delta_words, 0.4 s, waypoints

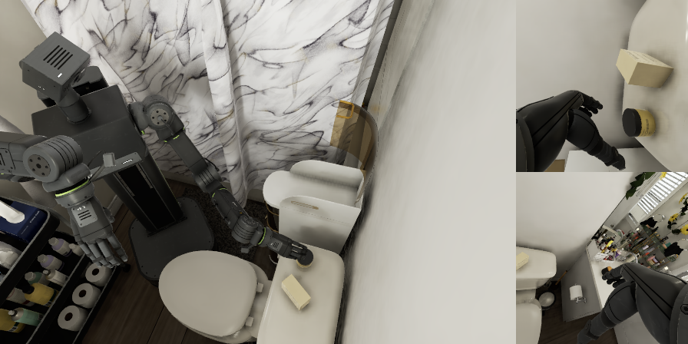R -329 598 250, 0 100 0, 46 0 -89, 81, tips 13 -10 103, 18 89 104, 3 90 105, -11 90 102, -24 88 86. L 68 1047 386, 57 76 31, -67 21 71, 80, tips 12 7 104, 18 -86 105, 4 -85 105, -11 -86 102, -23 -85 88. Camera 1894, -4 83 56, 100 5 0

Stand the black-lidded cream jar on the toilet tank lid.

R right 0 tipaway 0 L left 29 up 24 away 9 ccw 1 open 1t500501500i500501500m500500500r500500500l500499500
